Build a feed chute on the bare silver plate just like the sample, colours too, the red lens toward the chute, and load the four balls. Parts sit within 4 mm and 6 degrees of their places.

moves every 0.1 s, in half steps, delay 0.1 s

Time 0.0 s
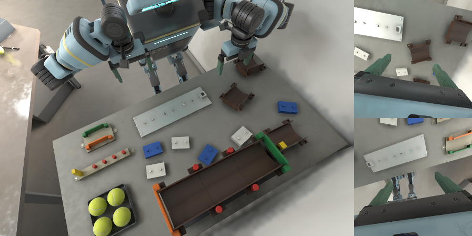C562 R454629361499600500408499461110e387610352 L550639373500600499592500539110e598619422

hold
R500502500 L500502500
Re497496501 Le501496503
Re493490502 Le503490505
Re491486501 Le505486506
Re491484501 L500502500e504486508
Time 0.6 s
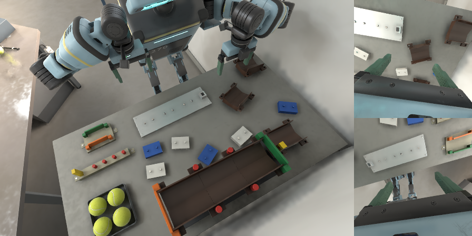C562 R454629361499600500408499461110e386608353 L550639373500600499592500540110e598617423

Re491482503 Le504484508
Re491482503 L500502500e504484508
L500498500e503488505
R500498500e495488503 Le503488505
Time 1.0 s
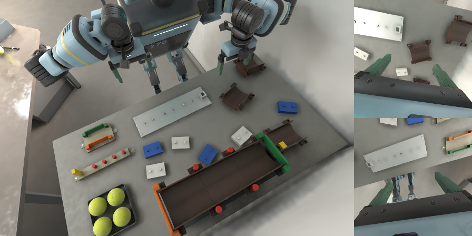C562 R454629361499600500408499461110e384605353 L550639373500600499592500540110e599614424

Re495492503
hold
R500500500
hold
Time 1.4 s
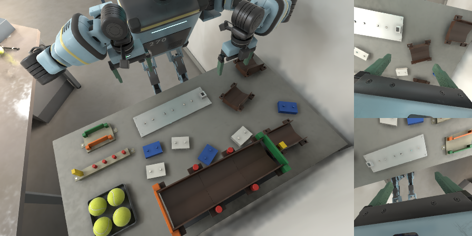C562 R454629361499600500408499461110e384603353 L550639373500600499592500540110e599613425

hold
R503512484500500500494e495498503 L503512482500500500494e497494497
R505528464e490498505 L508526461498498499500e494486494
R508546442500502500500e490500505 L516542436495492496500e489482488
R510558428e496510499 L519554418494486494500e477494478
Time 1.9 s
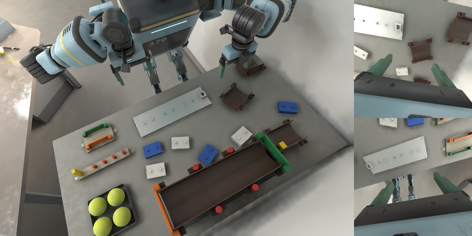C562 R455633356499600500408499461104e382603354 L551643367500600498591500541104e598610424

R511564418498502499500 L522560408492484493500
R510568413498504499500 L523562407490482493500
R512568414 L524564405488482492500
R512570414501504498500 L524566405487482494500
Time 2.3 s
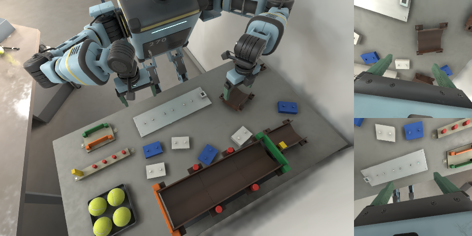C562 R457646340499600500407499463104e383608352 L555654350505600494586499550104e593613418

R512570414e519528487 L523568407487482494500
R510572413498502499500 L522570410487484494500
R512572416498504499500 L517570419489486495500
R512574420498504499500 L515568433493490496500
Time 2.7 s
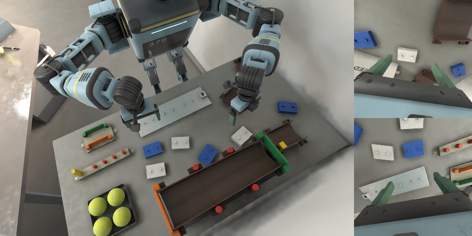C562 R460663319499600501406500465104e390616348 L561670328512598486578499562104e580622406

R509574430 L508556461494494498500
R509570444 L502542486
R506556468 L501522498
R503538490 L500506500500500500500
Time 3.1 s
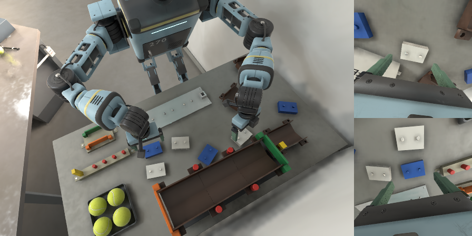C562 R461677307499600501406500466104e396622346 L563681321513598484576500565104e576626404

R500520500
hold
hold
hold
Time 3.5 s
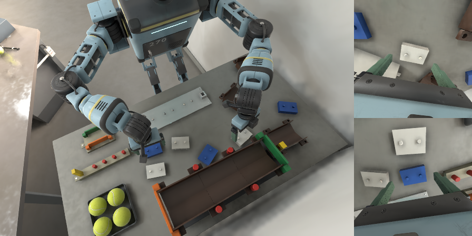C562 R462682305500600500406500466104e396624346 L563681321513598484576500565104e576627404

hold
R498516506500502500500 L500516500
R496534511 L499534502
R495548509 L499546502
R499550504 L500544500
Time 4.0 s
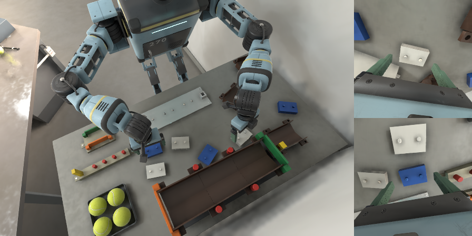C562 R461687307500600500406500467104e395627346 L563686321513598484576500565104e576630404

R500544500 L500536500
R500532500 L500526500
R500516500 L500514500
hold
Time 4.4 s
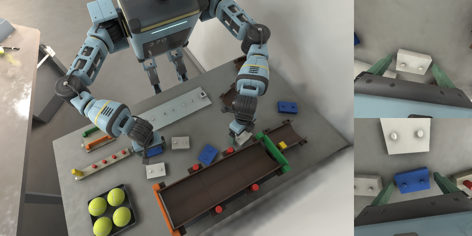C562 R461695307500600500406500467104e395630346 L563693321513598484576500565104e576633404

hold
hold
hold
R500500500500500500460 L500500500500500500460
R500500500500500500460 L500500500500500500460
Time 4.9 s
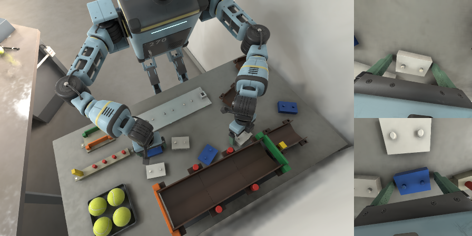C562 R461695307500600500406500467103e395630346 L563694321513598484576500565100e576633404

R500500500500500500460 L500500500500500500460
R500500500500500500460 L500500500500500500460
R500500500500500500490 L500500500500500500490
R500500500500500500490 L500500500500500500490
R499488502500500500490 L500490500500500500490
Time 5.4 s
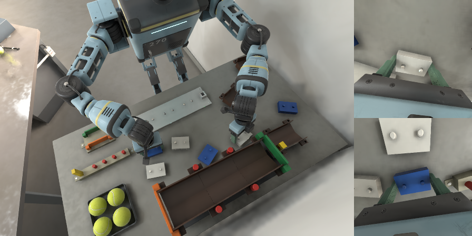C562 R461695307500600500406500467079e395630346 L563694321513598484576500565079e576633404

R499470502 L500470500
R498448514500498500500 L495442503502504501500
R492432537500494500500 L487420508505510504500
R486436565500492500500 L469410520511514505500
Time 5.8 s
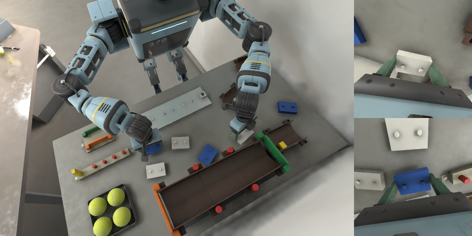C562 R460685311500600500406500465079e392626347 L562683322512598485578500563079e577627404

R482458591500490500500 L446416531513516506500
R479482607502490501500 L426438544514516509500
R478500610502490501500 L410466554514516509500
R480516598502490501500e458502520 L405492556514516509500
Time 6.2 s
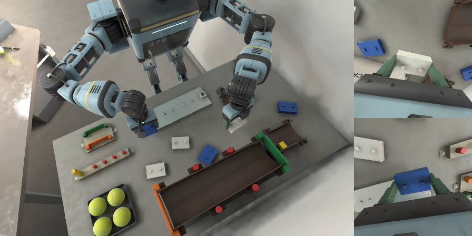C562 R456680329500600499409500459079e384624350 L549669329506600493584499554079e576621404

R485528575e472504514 L410508554512516508500
R492532546503498499500 L428520542508512507500
R498528520 L456526526505506506500
R501516504 L479520512
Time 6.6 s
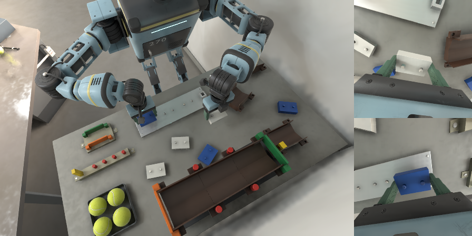C562 R454686343501600500410500456079e377626354 L531672340500600500589500545079e575623403

R500506500
L499504502
hold
hold
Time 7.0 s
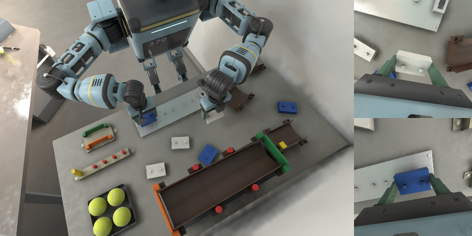C562 R454686343501600500410501456079e377626354 L530674340500600500589500545079e575624403

hold
R500502500
R502506501
R502510501500498500500
R502510501
R502510501
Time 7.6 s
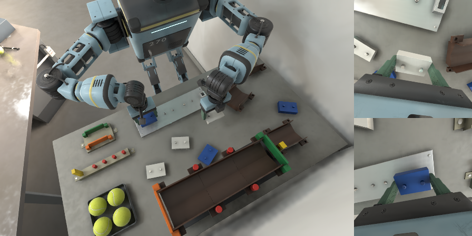C562 R454688343500600500411500455079e378627354 L531674340500600500589500545079e575624403

R502510501
R502510501
R502510501
R500510500
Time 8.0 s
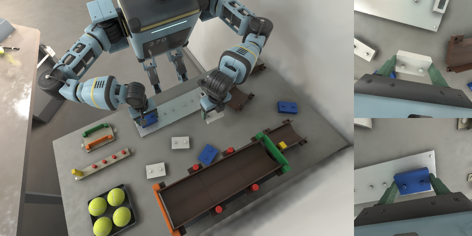C562 R454690343501600500411501455079e378628353 L531674340500600500589500545079e575624403

R500510500
R500510500
R500512500
R500508500
